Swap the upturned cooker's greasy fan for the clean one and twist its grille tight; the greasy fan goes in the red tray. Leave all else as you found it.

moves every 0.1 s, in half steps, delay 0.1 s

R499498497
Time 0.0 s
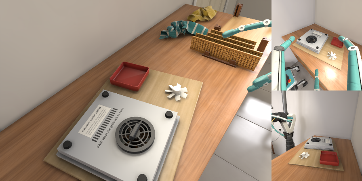C546 R562577338415552498521538590175t500404700i583548700m417548700e667615326

R492498498498502499500t500506500i495497500m505497500
R482498500496504500500t500512500i490494500m510494500
R460498505489508499500t500512500i490494500m510494500
R435498511479514497500t500511500i491495500m509495500
R409498514469524492500t500505501i494496501m506496501
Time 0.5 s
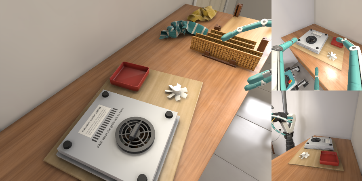C546 R560577338415552499523540589157t500415700i573542700m427542700e667614327

R386500516458534486500t500521502i473485503m527485503
R383502512454540485500t500503499i498499499m502499499
R399504507459540485500t500511500i487493500m513493500
R423504503466536488500t500491498i512507497m488507497
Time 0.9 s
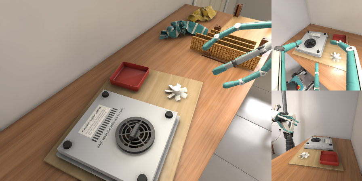C546 R543578341419558501540556573124t500429700i558534701m442534701e669589343

R441504503471534491500e479410548
R449504500473532491500e446470547
R449504500473530491500t500498500e414518550
R443504499469534490500e385536555
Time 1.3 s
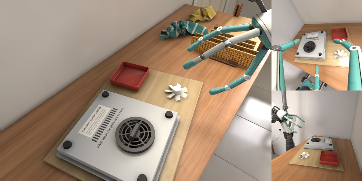C546 R535579342422563505554562557139t500424699i566538699m434538699e667578349

R429506495460548485500e350532563
R416512490451564481500e318520565
R405516485443582479500
R402520482439594479500
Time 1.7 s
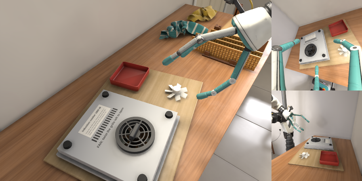C546 R524582343430570509570567524141t500423700i566538699m434538699e636583362

R409522476439602484500e322476529
R415526474439608488500e358446523
R424530472440612496500e395422516
R431532473442614501500e414418512
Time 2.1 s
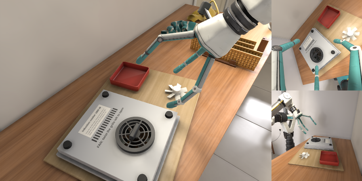C546 R510587340444581517573558464141t500423700i566538699m434538699e610577366

R438536472444616506500e422438505
R443538470444616511500e429454499
R449542467442618514500e434476495
R452544466439618515500e444482493
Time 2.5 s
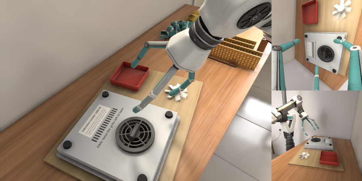C546 R502592337453585523540543419141t500423700i566538699m434538699e600569367

R457544466437616505500e442476492
R458544467435614491500e435468488
R462544468437612474500e420456481
R466546470441608461500e414452476
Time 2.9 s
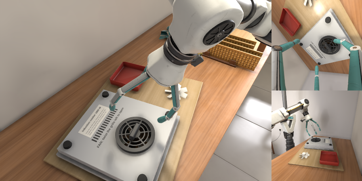C546 R495601332466592518475510404141t500423700i566538699m434538699e587563365

R471544473452598457500e417448473
R478542476463586458500e430454475
R485534480477566469500e451464481
R493526483487548481500e472476489
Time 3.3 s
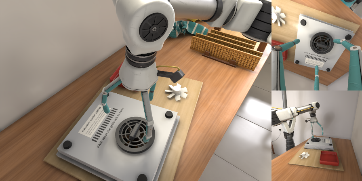C546 R493608327491599505434498425141t500423700i566538699m434538699e577557361

R496516489e489486495
R499508493497514496500
hold
hold
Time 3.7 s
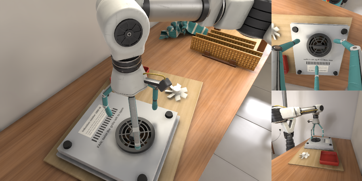C546 R492611325500600500420500440141t500423700i566538699m434538699e573554360

hold
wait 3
R500496496
R501496494
hold
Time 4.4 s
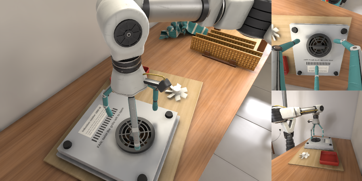C546 R493611325500600500420500440141t500423700i566538699m434538699e573554360

R500496496
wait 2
R501502489500496500500t500505500i495497500m505497500
R500510482500492500500
R499522479500486500500t500501500i498499501m502499501
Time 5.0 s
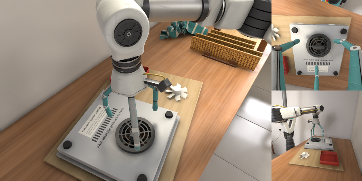C546 R493611325500600500420500440138t500424700i565538699m435538699e573554360

R500532482502482501500t500511501i486492502m514492502
R499538488502484501500t500501500i499500500m501500500
R499542493
R500538496500494500500i507504499m493504499
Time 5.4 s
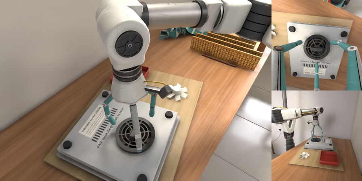C546 R492615322500600500425500434116t500434700i555532701m445532701e572556359

R502530496t500499500
R502520496
Rt500503500i498498500m502498500
R499506497t500508500i493496500m507496500
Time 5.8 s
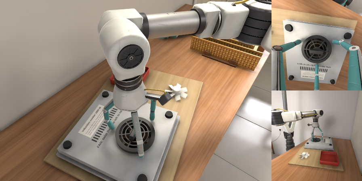C546 R493621322500600500427500432130t500429700i561536700m439536700e572559359

Rt500512500i490494500m510494500
R499502497t500512500i490494500m510494500
Rt500504500i496498500m504497500
Rt500521500i475486499m526485499
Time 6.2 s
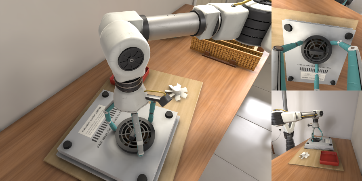C546 R493622322500600500427500432112t500437699i553531699m446531699e572559359

Rt500539496i453473492m548472492
Rt500549493i442467486m559466486
Rt500548492i444467486
R499498497500498500500m558465485
R497498496500486500500t500547493
R497498496500470500500i444466486m558464485
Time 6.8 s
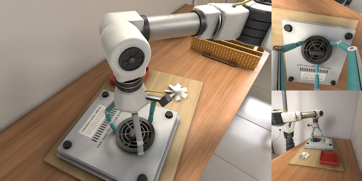C546 R493622322500600500426500432109t500439699i551531700m447532699e573559360

R497498496500444500500
R499498497502422501500
R500498496502396501500
R500498496502374501500
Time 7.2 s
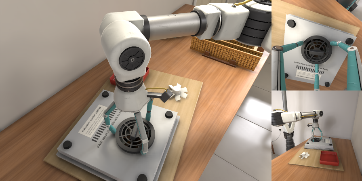C546 R493622322500600500442500418109t500439699i551531700m447531699e573559360

R500498496501358498500
R500498496501348498500
R500498496501342498500
R500498496500340500500
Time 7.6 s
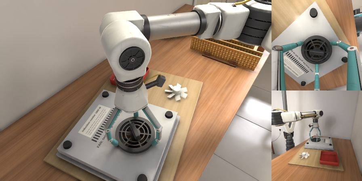C546 R493622322500600500506500400109t500439699i552530700m447532699e573559360

R500498496500340500500m557463485
R500498496500340500500
R500498496500340500500
R500498496500340500500
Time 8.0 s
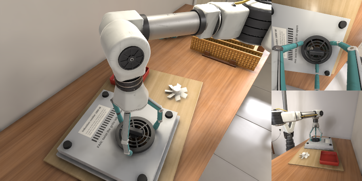C546 R493622323500600500578500437109t500439699i552530700m447532699e572559360

R500498496500340500500m556462485
R500498496500340500500
R500498496500338500500
R500498496500338500500
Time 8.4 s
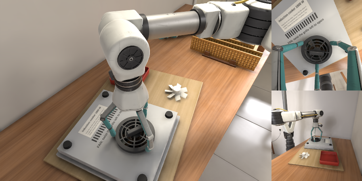C546 R492621323500600500597500526109t500439699i552530700m447532699e572558359

R502498496500340500500i443467485m556461485
R502498496500342500500
R502498496500342500500
R502498496500342500500
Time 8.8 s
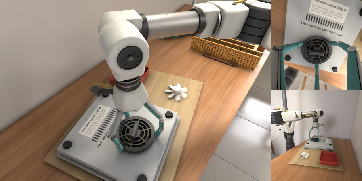C546 R492621322500600500554500584109t500439699i552531700m447532699e572558359

R501496498500340500500
R501496498500342500500
R499496497500350500500
R499494497500364500500
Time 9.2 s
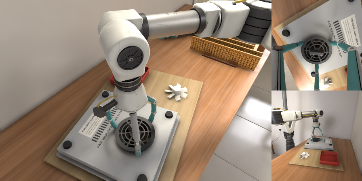C546 R492621322500600500474500596109t500439699i551531700m446531699e572558360

R499494497500386500500
R499494497500410500500
R499494497500442500500i445467486m557461485
R499496497501468498500
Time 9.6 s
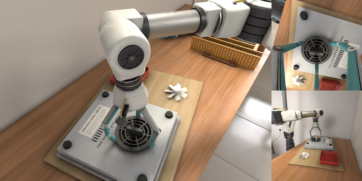C546 R492621322500600500420500561109t500439699i551531700m446531699e573557360

hold
hold
hold
hold
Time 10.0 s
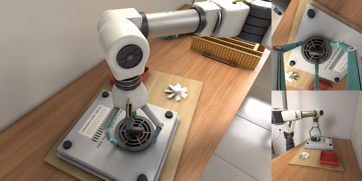C546 R492620322500600500413500549109t500439699i551531700m446531699e572557359

R500488500
R497478505
R488472530
R477474558
R466482590
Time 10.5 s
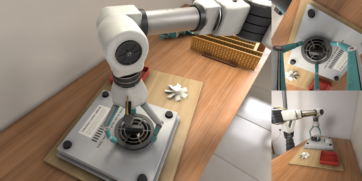C546 R491618324500600500413500549109t500439699i551531700m446531699e572556359

R457488612
R453496620
R456504614
R466516588
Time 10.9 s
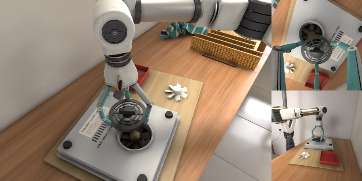C546 R486616339501600500413501549109t500439699i551531700m446531699e572555359

R477524562i446466486m556462486
R486526533
R495522515
R498516504m557461485
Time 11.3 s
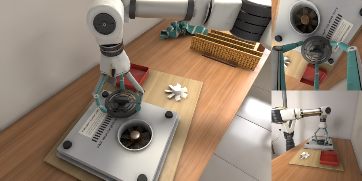C546 R481620351501600500413501549109t500439699i551531700m446531699e570556358

Rt499536497i458474493m544470492
R499506497t500512500i486491500m515490500
Rt500499500i501500500m499500500
Rt500499500i501501500m499500500
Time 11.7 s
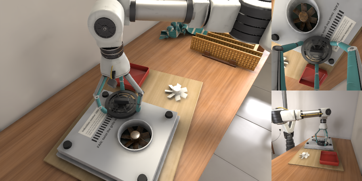C546 R481622352500600500413500549110t500438699i552531700m446532699e570557358

Rt500499500i501501500m499501500
Rt500499500i501501500m499501500
Rt500494500i505502500m496502500
Rt500491500i508504500m492504500
Rt500494501i507503500m494503500
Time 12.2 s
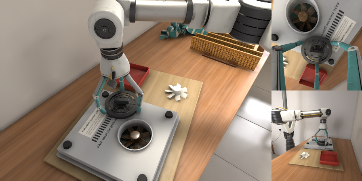C546 R481622352500600500413500549122t500432699i556534700m441534699e570557358

Rm498501500
R501496498i501500500m501499500
R501484498t500501500
R502470496t500503500i498498500m503498500
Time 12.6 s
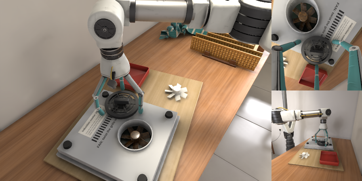C546 R481622352500600500413500549131t500428700i561536700m438536699e570557358

R503454490t500509500i493495500m507496500
R509446478t500512500i490494500m511494500
R518450449t500512500i490494500m511494500
R531462417500500500500t500512500i490494500m511494500e514482507
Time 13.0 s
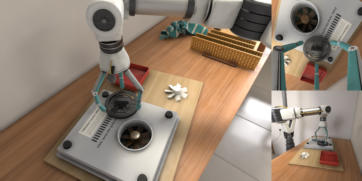C546 R482615349500600500413500549106t500441700i552530700m448530699e570553358

R541478391t500512500i490494500m510494500
R548490377t500512500i490494500m510494500
R547506379t500512500i490494500m510494500
R542518389t500512500i489494500m510494500
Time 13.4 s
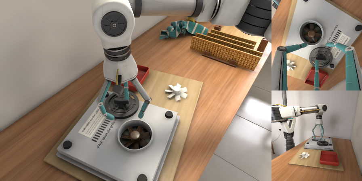C546 R488613335500600501413499549080t500455700i541523700m460523699e572552359

R532526420t500512500i489494500m510494500
R520526450t500512500i489494500m510494500
R509520476t500505500i495498500m509495500
Rt500504500i495497500m504498500
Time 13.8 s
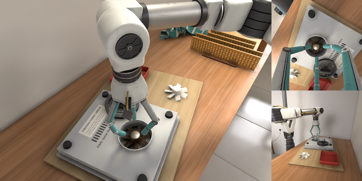C546 R492616323500600501413500549049t500471700i527516700m472516699e572554360

Rt500502499i497498499
Rt500511497i487492496m511494496
Rt500501500i499499500m501499500
Rt500507499i491495498m510494498
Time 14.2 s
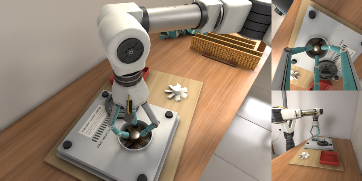C546 R493618322500600500413500549030t500478698i518510697m481511697e572555360

R499500497t500495502i505503502m495503502
R499508497t500496501m496502501
R499518497
R501528498
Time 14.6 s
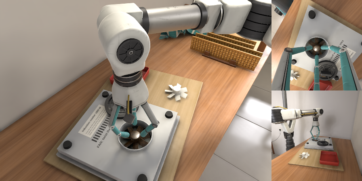C546 R493618322500600500413500549039t500474699i522513699m478513699e572555360

R501532498
R501528498
R499522497
R500514496
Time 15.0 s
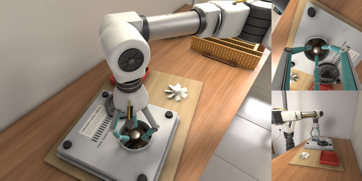C546 R493623322500600500413500549041t500473700i523513699m477513699e573558360

R500508496t500503500i497499500m502499500
R500504496t500509500i492496500m507496500
R499502497t500501500i499499500m501499500
Rt500507498i491495498m509495498
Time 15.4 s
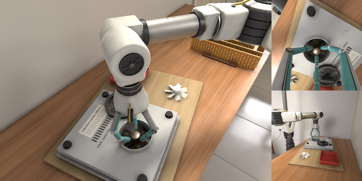C546 R493625322500600500413500549030t500479700i518511699m481511699e573559360

R501500498t500503500i498499500m502499500
Ri497498501m503498501
Rt500503499i494497498m506497498
Rt500511495i483490493m517490493
Rt500519492i474484487m526485488
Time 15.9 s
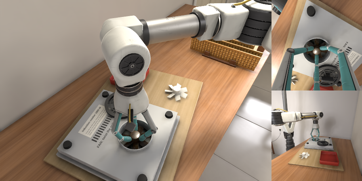C546 R493625322500600500413500549026t500481699i516510700m483510700e573559360

R499496497t500519493i474485488m526485489
R499482497
R501464498
R501436503501500503500i474486489
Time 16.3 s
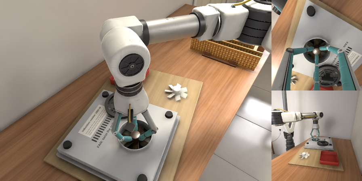C546 R493624322500600500413500549023t500482698i515508698m484509698e573558360

R500416513503502508500
R501410540509504522500
R501416567518508536500
R503434590526512548500
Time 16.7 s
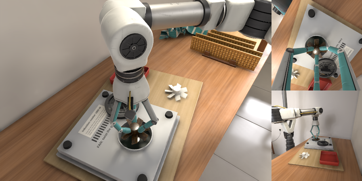C546 R492614325496600501413496550023t500482698i515509698m484509698e575554361

R502450606530516557500
R502468616532520558500
R498478623528524551500
R495486631520528536500
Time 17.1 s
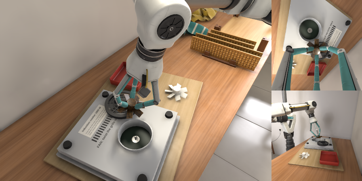C546 R491606341471594517422467553023t500482698i515509698m484509698e591551366

R489492634510530520500
R488496636501530507500
R485500637491528496500
R483504641480528482500
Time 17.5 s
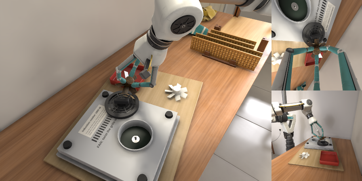C546 R489604362460587529437451560023t500482698i515509698m484509698e601552368

R480510639469526467500
R479518626464522460500
R481528609462518459500
R485540591465514463500
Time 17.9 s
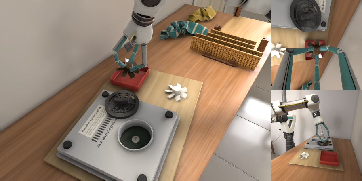C546 R487606384476595521441468574023t500482698i515509698m484509698e592552366

R489556577469512467500t500517495i474487489m526485489
R493566561475508473500
R497564539485506481500
R499548520492504489500
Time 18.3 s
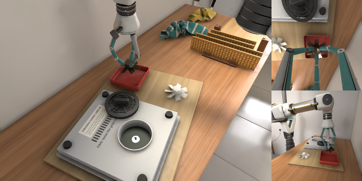C546 R486614396496600504442494582023t500482698i515509698m484509698e572552359

R501528507
hold
hold
R502500496502500501500m527486488
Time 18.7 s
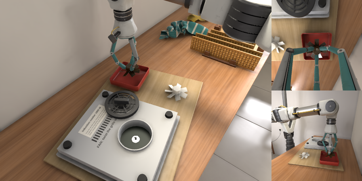C546 R486620398500600500444500583023t500482698i515509698m484509698e565554356

hold
hold
hold
hold
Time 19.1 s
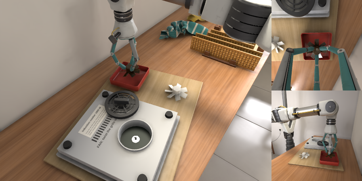C546 R486621399500600500444500583023t500482698i515509698m484509698e566554356

hold
hold
R502496496
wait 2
R501506494
R499520493
R499534493
R499540493
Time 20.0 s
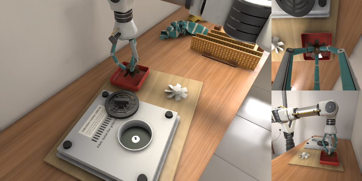C546 R486622398500600500444500583023t500482698i515509698m484509698e566555356

R498536495
R500526496
R502516496
R502510496t500513496i480490492m521489492
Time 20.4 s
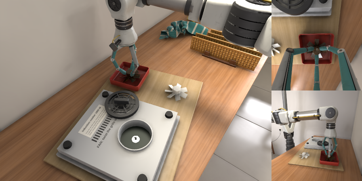C546 R486628398500600500444500583023t500482698i515509698m484509698e566558356

Rt500504499i493497498m507496498
R500502496t500499500i501500500m499500500
Rt500499500i501501500m499501500
Rt500498500i501501500m499501500
